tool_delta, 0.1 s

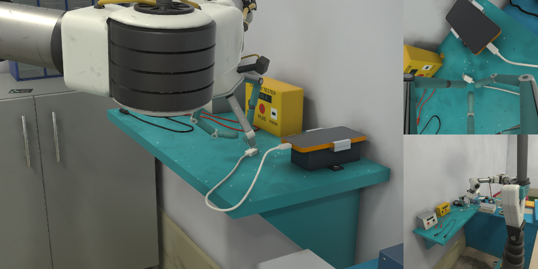R 83 347 1000, 35 87 36, -61 50 -62, 18, tips 0 -16 167, 13 7 167, -13 8 167. Camera 375, 0 31 95, 100 1 0

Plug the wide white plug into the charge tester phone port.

R501501500500500500499i501500499m500500500
